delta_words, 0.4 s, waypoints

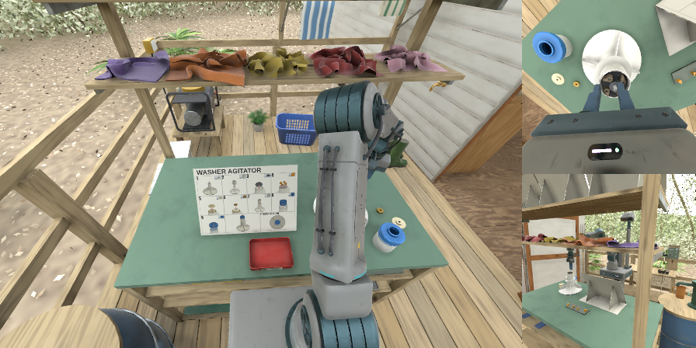R 383 567 533, 0 100 1, -92 -1 40, 30. Base. Camera 825, 0 71 70, 100 0 0

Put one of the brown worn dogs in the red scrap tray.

R left 1 down 1 near 9 ccw 10 B500500500
